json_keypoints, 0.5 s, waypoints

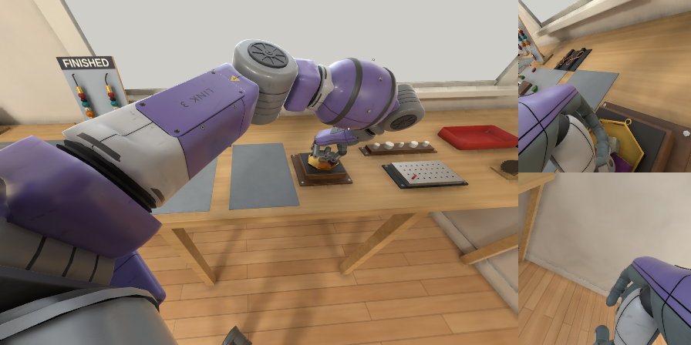R 505 -506 166, 0 0 -100, 56 -83 0, 16, tips 17 25 107, 17 69 108, 6 43 74, -10 40 66. L 595 158 38, 0 0 -100, 18 -98 0, 0, tips 18 -39 106, 19 -51 107, 7 -44 68, -10 -42 60. Base. Head 40 46. Camera 160 52 392, 54 45 -71, 64 -77 0
{"right": {"points": [504.7, -506.2, 286.4, 495.0, -491.4, 166.4, 515.2, -521.6, 166.5], "thumb": [16.9, 25.0, 106.8], "index": [16.9, 69.2, 108.2], "middle": [6.2, 43.2, 74.2], "ring": [-9.8, 40.3, 65.5]}, "left": {"points": [594.2, 158.5, 158.4, 596.4, 148.5, 38.4, 592.8, 168.2, 38.3], "thumb": [17.6, -39.4, 106.0], "index": [19.4, -50.5, 107.1], "middle": [6.6, -43.5, 68.3], "ring": [-10.0, -41.6, 60.4]}, "base": [0.0, 0.0, 0.000], "head": [0.697, 0.795]}

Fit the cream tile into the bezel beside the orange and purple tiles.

{"right": {"points": [505.1, -506.1, 286.3, 495.2, -491.2, 166.3, 515.6, -521.6, 166.4], "thumb": [16.4, 25.0, 106.8], "index": [16.6, 69.2, 108.1], "middle": [6.2, 43.3, 74.3], "ring": [-9.8, 40.3, 65.6]}, "left": {"points": [589.0, 154.6, 177.4, 591.0, 144.1, 57.4, 587.2, 164.6, 57.3], "thumb": [17.6, -32.4, 106.6], "index": [17.7, -60.8, 107.7], "middle": [6.6, -43.5, 71.8], "ring": [-10.0, -40.4, 64.5]}, "base": [-0.1, 0.2, 0.000]}
